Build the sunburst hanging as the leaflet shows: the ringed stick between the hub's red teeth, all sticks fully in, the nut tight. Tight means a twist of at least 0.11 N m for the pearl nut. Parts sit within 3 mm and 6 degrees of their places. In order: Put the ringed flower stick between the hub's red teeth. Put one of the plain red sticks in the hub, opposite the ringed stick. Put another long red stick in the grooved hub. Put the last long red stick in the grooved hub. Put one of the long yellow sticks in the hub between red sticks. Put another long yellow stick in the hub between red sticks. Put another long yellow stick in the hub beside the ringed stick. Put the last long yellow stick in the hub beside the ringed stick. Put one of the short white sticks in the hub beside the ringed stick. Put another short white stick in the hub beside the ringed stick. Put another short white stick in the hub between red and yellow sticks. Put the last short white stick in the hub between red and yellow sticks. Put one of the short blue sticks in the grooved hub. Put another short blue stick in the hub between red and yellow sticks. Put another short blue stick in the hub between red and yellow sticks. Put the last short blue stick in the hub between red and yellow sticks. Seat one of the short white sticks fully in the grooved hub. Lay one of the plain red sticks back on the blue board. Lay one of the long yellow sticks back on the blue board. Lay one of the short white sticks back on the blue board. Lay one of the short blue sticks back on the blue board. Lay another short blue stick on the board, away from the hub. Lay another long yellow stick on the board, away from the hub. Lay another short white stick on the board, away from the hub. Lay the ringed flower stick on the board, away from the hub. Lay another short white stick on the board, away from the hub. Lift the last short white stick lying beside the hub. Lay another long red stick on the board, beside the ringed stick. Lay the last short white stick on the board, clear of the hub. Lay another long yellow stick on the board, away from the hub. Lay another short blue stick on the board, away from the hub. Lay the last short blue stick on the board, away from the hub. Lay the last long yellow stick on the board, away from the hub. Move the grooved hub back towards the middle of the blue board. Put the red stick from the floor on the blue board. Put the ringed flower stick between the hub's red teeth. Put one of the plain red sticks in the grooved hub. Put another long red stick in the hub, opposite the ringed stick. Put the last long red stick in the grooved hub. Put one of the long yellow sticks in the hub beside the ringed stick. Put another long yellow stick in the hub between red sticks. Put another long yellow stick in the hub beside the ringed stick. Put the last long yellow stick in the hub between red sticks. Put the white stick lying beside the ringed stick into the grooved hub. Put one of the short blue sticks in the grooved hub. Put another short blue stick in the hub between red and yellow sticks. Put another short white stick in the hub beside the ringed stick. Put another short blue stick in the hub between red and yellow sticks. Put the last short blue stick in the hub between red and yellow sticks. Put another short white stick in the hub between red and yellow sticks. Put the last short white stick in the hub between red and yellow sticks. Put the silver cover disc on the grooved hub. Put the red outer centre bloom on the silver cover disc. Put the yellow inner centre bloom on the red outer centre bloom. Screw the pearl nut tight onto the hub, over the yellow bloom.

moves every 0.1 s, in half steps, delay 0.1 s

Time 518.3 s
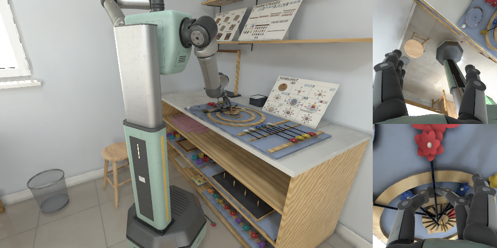C522 R569617621512599507587486548000t500490645i523580644m500508646r477580644e540564531 L446511639500600500584500446126t500576645i523426647m500426647r477426647e378437609

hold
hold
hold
R501486497
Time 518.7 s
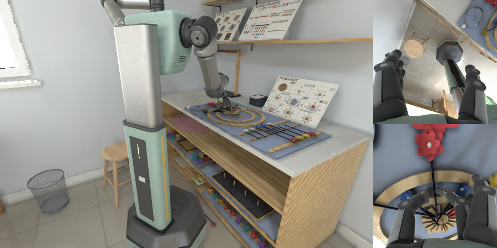C522 R569617621512599507587486548000t500490645i523580644m500508646r477580644e540564531 L446511639500600500584500446126t500576645i523426647m500426647r477426647e378437609

R501474497
R501462497
R503454496
R504452495500504500500
